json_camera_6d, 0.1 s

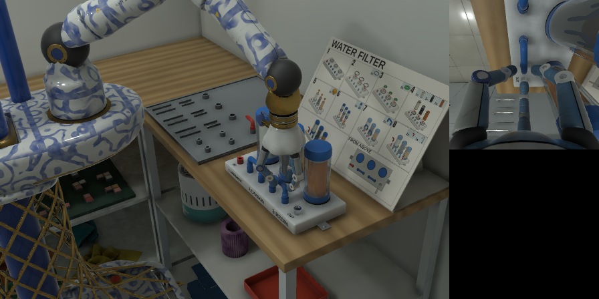R 134 69 1203, 7 84 54, 100 -5 -6, 28, tips 0 -23 146, 19 11 147, -19 11 147. Base. Camera 782, -6 -85 -52
{"arm": {"position": [0.134, 0.069, 1.203], "rotation": [0.022, -0.538, 0.843, 0.997, -0.050, -0.058], "gripper": 0.028, "thumb": [0.000, -0.023, 0.146], "index": [0.019, 0.011, 0.147], "middle": [-0.019, 0.011, 0.147]}, "base": [0.000, 0.000, 0.000]}

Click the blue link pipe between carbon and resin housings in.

{"arm": {"position": [0.133, 0.058, 1.196], "rotation": [0.022, -0.538, 0.843, 0.997, -0.049, -0.057], "gripper": 0.029, "thumb": [0.000, -0.022, 0.147], "index": [0.019, 0.011, 0.147], "middle": [-0.019, 0.011, 0.147]}, "base": [0.000, 0.000, 0.000]}
